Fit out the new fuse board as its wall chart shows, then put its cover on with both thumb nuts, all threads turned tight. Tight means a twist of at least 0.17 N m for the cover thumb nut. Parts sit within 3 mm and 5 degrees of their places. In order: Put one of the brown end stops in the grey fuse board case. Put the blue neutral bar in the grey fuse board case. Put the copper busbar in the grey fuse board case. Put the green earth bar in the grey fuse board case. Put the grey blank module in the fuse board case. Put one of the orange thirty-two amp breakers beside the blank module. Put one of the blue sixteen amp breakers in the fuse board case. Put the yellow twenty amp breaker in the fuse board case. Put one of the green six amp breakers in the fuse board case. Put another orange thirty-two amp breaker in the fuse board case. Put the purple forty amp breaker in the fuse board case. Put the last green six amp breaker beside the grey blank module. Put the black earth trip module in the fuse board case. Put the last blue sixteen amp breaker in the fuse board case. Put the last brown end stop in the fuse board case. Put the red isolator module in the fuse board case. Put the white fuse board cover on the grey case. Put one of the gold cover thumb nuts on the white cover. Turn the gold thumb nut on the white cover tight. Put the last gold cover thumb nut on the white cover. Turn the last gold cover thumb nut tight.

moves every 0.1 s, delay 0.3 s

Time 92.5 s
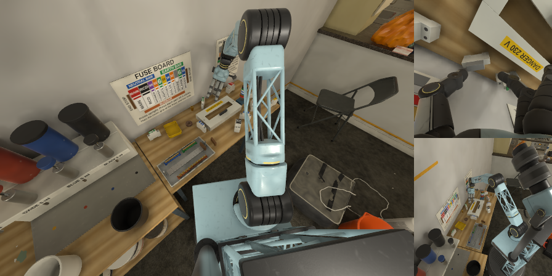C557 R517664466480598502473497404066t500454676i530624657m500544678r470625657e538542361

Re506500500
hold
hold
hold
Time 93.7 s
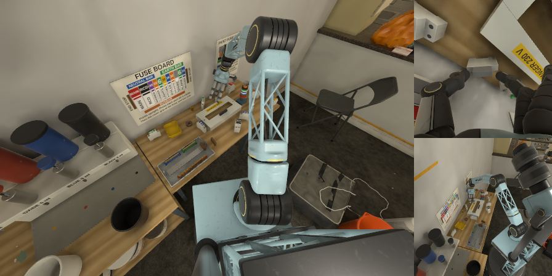C556 R518670469480598502479498402056t500459676i530624657m500538678r470625657e547548366

Rt500505500m500495500
Rt500505500m500495500
Rt500501500m500499500
Rt500515496i500497503m500477493r500496503
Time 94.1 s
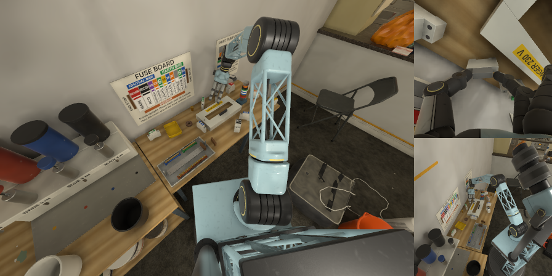C556 R518671469480598502479498402045t500464676i530624657m500532678r470625657e549548367

Rt500529489i500493506m500457480r500493506
Rt500539482i500493506m500445468r500493506
R500499500i500492506m500446469r500492506
R500492500t500539482i500492506m500445468r500492506e506498497
R500482498t500538483i500492506r500492506e511493494
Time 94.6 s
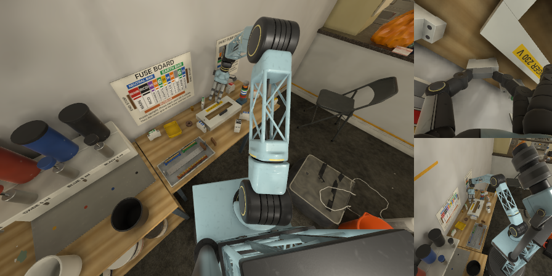C556 R518671469480598502479498402039t500467676i530622659m500529678r470621660e549548367

R500468491500504500500i500492505m500444468r500492505
R498458481500509500500i500492505r500492505
R495461464500516500500i500492505r500492505e508459461
R494470450500523500500i500492504r500492505e517457453
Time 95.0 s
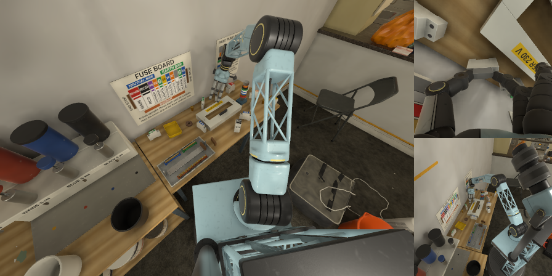C557 R518668468480598502479498402038t500469675i530612667m500530677r470612667e551547366

R494482441500527500500i500494503r500493504e518459451
R490490438499529500500e505461450
R487497437499530500500i500496502
R487499436499531500500
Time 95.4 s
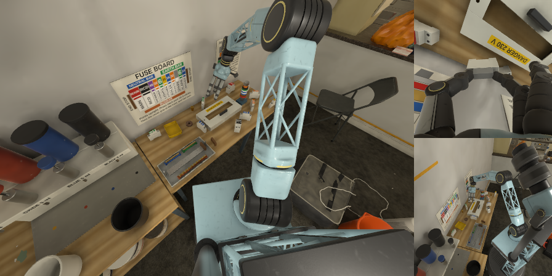C556 R517653455481598507458498409038t500469675i530603673m500530677r470603673e554532351

R487499436499531500500
R487499438499531500500i500497501r500498500
R486500443499530500500
R486500447499528500500r500498501
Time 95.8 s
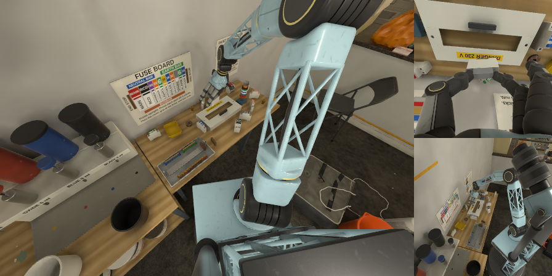C557 R512651429485598515424499435038t500469675i530597675m500530677r470598675e551516329

R486499450499526500500
R486499453499525500500
R486500455499525500500
R486500457499525500500
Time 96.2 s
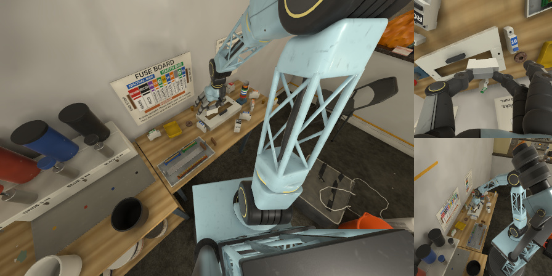C556 R507651405492598520404498473038t500469675i530594676m500530677r470596675e542507310

R485500458499524500500
R484500459499524500500
R484500459499524500500
R483500460499525500500
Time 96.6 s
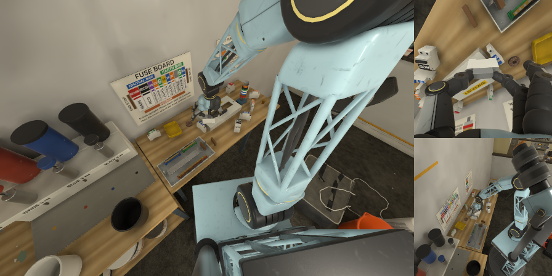C556 R502651386499598522400497509038t500469675i530594676m500530677r470596676e537503296

R483500459499525500500
R481503459499526500500
R480506458499526500500
R480512460499526500500
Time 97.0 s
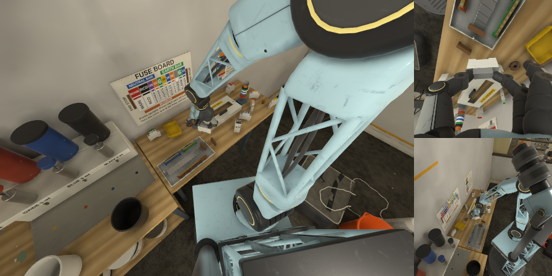C556 R495651369507598521410497543038t500469675i530594676m500530677r470596676e536502287

R483522466500522500500
R487528475500517500500
R492526487499509501500
R498518495499504501500
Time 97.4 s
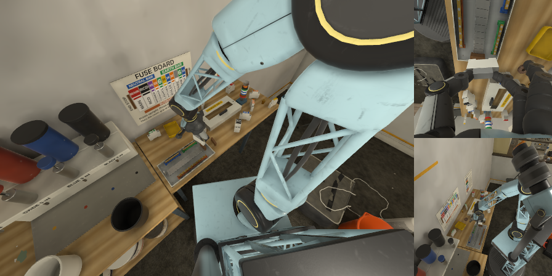C556 R488653352514598517431497572038t500469675i530594676m500530677r470596676e534501284

R500510499
R500504500
hold
hold
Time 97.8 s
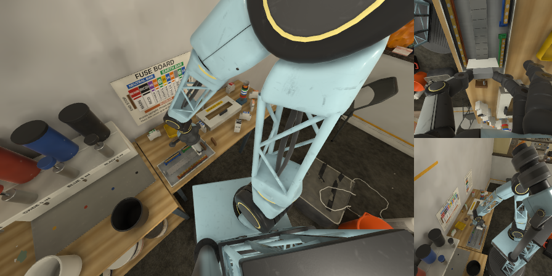C556 R484663345516598514444497583038t500469675i530594676m500530677r470596676e527503291

hold
R501507500501498500500
R501512499502496501500
R501511499
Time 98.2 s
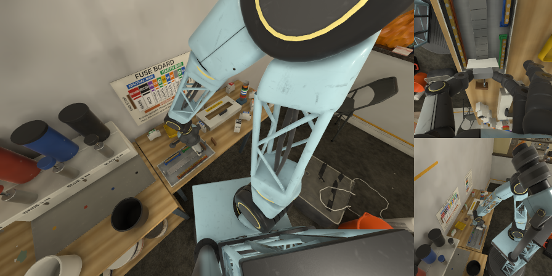C556 R484664345516598514444497583038t500469675i530594676m500530677r470596676e526504292

R500504500501499500500
R500502500
R499502501
R500502501
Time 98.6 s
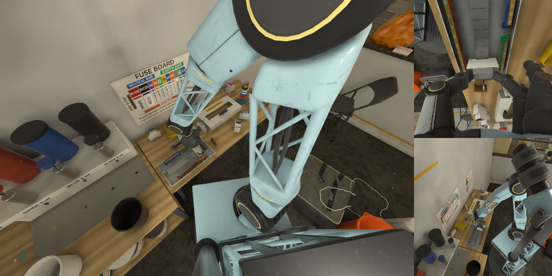C557 R484668345514598516441495581038t500469675i530594676m500530677r470596676e524504293

R500503501
R500507501
R500511500
R501513501
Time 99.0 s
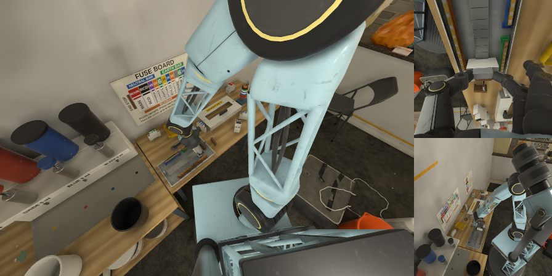C556 R484668345515597517441495581038t500469675i530594676m500530677r470596676e523505294

R501514501
hold
hold
R501507501
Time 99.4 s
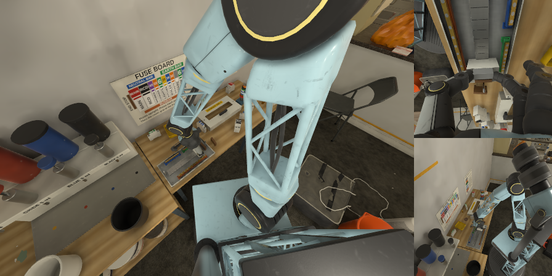C556 R484670345515598517441495581037t500469674i530594676m500530677r470596676e522505295

R500502501499500499500
R500500500
R500499500
R501498499
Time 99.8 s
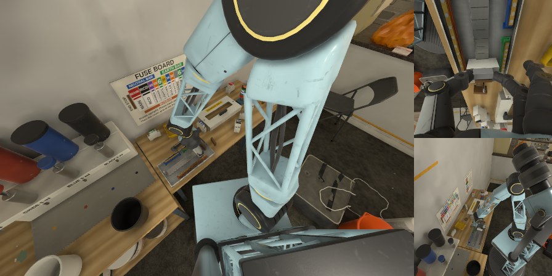C556 R484670345515598517441495581037t500469674i530594676m500530677r470596676e522505295

hold
R500498500499500499500
hold
hold
R501498499
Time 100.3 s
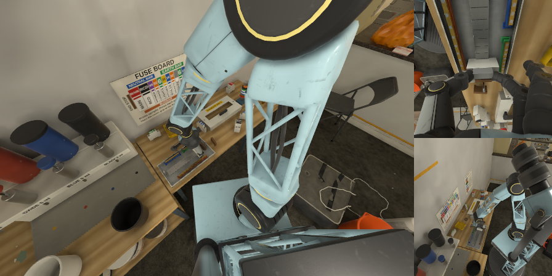C557 R484669345515598516441496581038t500469675i530594676m500530677r470596676e523505295

Rt500529489m500456480
Rt500510497m500483495
R501499499500499500500t500499500m500499500
Rm500499500
R500498500499500500500t500499500m500499500
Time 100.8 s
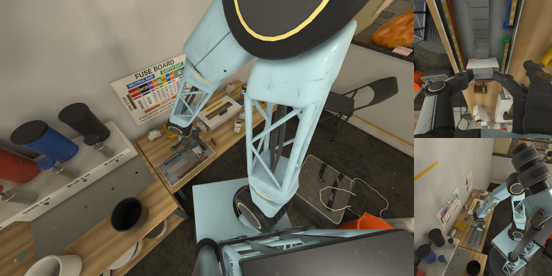C557 R484670345516598516441497581038t500469675i530594676m500530677r470596676e523505295

R500499500t500499500m500499500
R500498500t500497500m500501499
R501492500t500493500i500510495m500506499r500510495
R500482500t500489500i500517491m500511499r500517490
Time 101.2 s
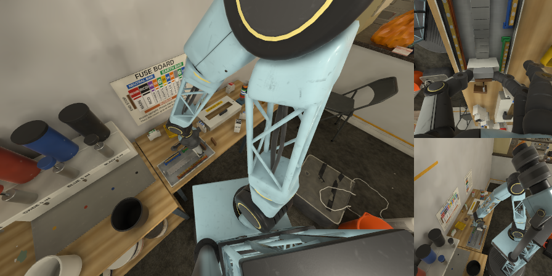C556 R484669345515598516441497580043t500467675i530594676m500533678r470596676e523505295

R500467500t500490501i500517491m500511500r500517490
R500453501i500516489m500506501r500515490
R503444503500502500500i500514489r500514490
R507443508500505500500i500511491r500510492
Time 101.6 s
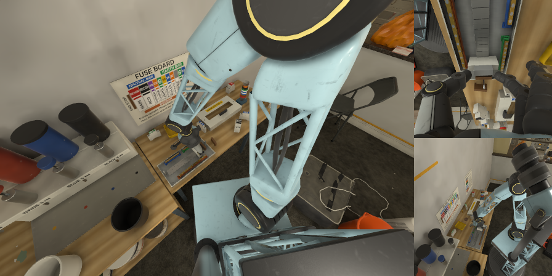C557 R484666345516598515441497581054t500461675i530602673m500538678r470604672e525504292

R517451521499510500500i500508494
R528463534499516501500r500503497
R538479546498522501500
R543492551499525501500
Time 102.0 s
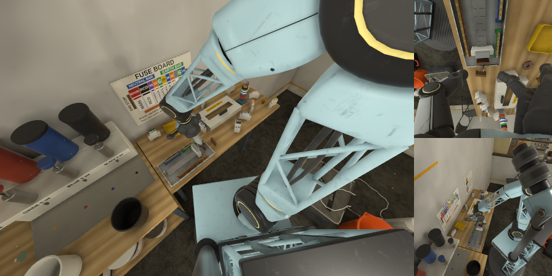C556 R485644347515598515443496582066t500455676i530621660m500544678r470622660e538500277

R545500553499526502500r500503497
R546501553500525502500r500504496
R546500552500525502500
R545500553501525501500r500505496
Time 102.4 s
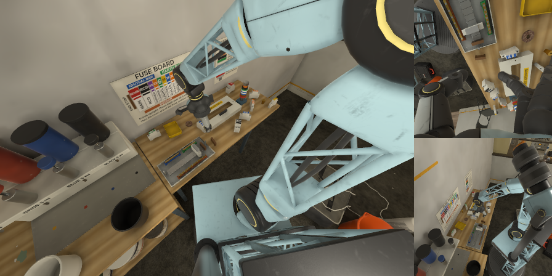C556 R499634363516598508468497595066t500455676i530625657m500544678r470622660e540500278

R545501552501526501500
R545501552501526502500r500503497
R545501552502525502500
R545500552502525502500
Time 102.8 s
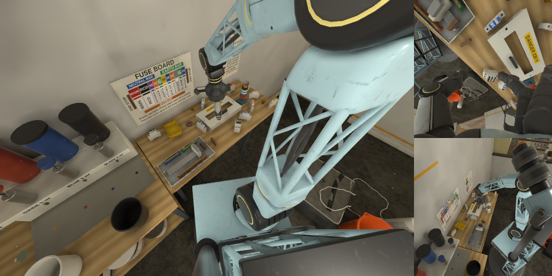C556 R518634385515599501504498600066t500455676i530625657m500544678r470622659e538502292

R545500552502525502500
R545501552502525502500
R545501552502525501500
R545500551502525501500
